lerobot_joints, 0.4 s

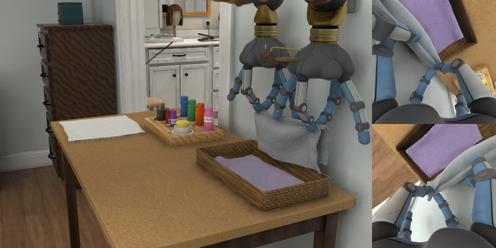R joints 40 68 -91 72 69 -82 23, 792 -290 156, 0 0 -100, 98 18 0, 6, tips 0 -16 176, 116 0 177, 2 10 173, -116 0 177. L joints 1 66 -79 52 65 -83 61, 788 -85 155, -1 0 -100, -98 -18 0, 2, tips 0 13 175, 116 0 177, 1 -8 173, -127 0 173. Torso joints 507. Base. Camera 162 -975 408, 40 88 -27, 91 -41 0
{"right_j1.pos": 40.4, "right_j2.pos": 67.9, "right_j3.pos": -91.2, "right_j4.pos": 71.7, "right_j5.pos": 69.2, "right_j6.pos": -81.9, "right_j7.pos": 22.7, "right_grip.pos": 3, "right_thumb_x.pos": 0.0, "right_thumb_y.pos": -15.6, "right_thumb_z.pos": 176.0, "right_index_x.pos": 116.2, "right_index_y.pos": 0.4, "right_index_z.pos": 176.6, "right_middle_x.pos": 1.6, "right_middle_y.pos": 10.2, "right_middle_z.pos": 173.2, "right_ring_x.pos": -115.8, "right_ring_y.pos": 0.1, "right_ring_z.pos": 176.9, "left_j1.pos": 0.7, "left_j2.pos": 66.0, "left_j3.pos": -79.3, "left_j4.pos": 51.6, "left_j5.pos": 64.7, "left_j6.pos": -83.1, "left_j7.pos": 60.5, "left_grip.pos": 1, "left_thumb_x.pos": 0.0, "left_thumb_y.pos": 12.8, "left_thumb_z.pos": 174.7, "left_index_x.pos": 115.8, "left_index_y.pos": -0.2, "left_index_z.pos": 176.6, "left_middle_x.pos": 1.0, "left_middle_y.pos": -8.4, "left_middle_z.pos": 172.7, "left_ring_x.pos": -126.8, "left_ring_y.pos": -0.1, "left_ring_z.pos": 172.5, "t1.pos": 506.8, "forward.pos": 0.0, "left.pos": 0.0, "turn_left.pos": 0.0}

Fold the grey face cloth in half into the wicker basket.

{"right_j1.pos": 40.4, "right_j2.pos": 68.3, "right_j3.pos": -92.2, "right_j4.pos": 71.5, "right_j5.pos": 69.7, "right_j6.pos": -81.0, "right_j7.pos": 22.9, "right_grip.pos": 0, "right_thumb_x.pos": 0.0, "right_thumb_y.pos": -7.5, "right_thumb_z.pos": 171.4, "right_index_x.pos": 116.7, "right_index_y.pos": 0.3, "right_index_z.pos": 176.4, "right_middle_x.pos": -0.2, "right_middle_y.pos": 1.8, "right_middle_z.pos": 168.0, "right_ring_x.pos": -115.5, "right_ring_y.pos": 0.1, "right_ring_z.pos": 177.0, "left_j1.pos": 0.4, "left_j2.pos": 65.9, "left_j3.pos": -79.4, "left_j4.pos": 51.0, "left_j5.pos": 64.6, "left_j6.pos": -82.6, "left_j7.pos": 60.3, "left_grip.pos": 0, "left_thumb_x.pos": 0.0, "left_thumb_y.pos": 6.3, "left_thumb_z.pos": 170.8, "left_index_x.pos": 115.4, "left_index_y.pos": -0.3, "left_index_z.pos": 176.8, "left_middle_x.pos": 0.0, "left_middle_y.pos": -0.4, "left_middle_z.pos": 167.7, "left_ring_x.pos": -129.5, "left_ring_y.pos": -0.1, "left_ring_z.pos": 170.7, "t1.pos": 507.7, "forward.pos": 0.0, "left.pos": -0.1, "turn_left.pos": 0.0}
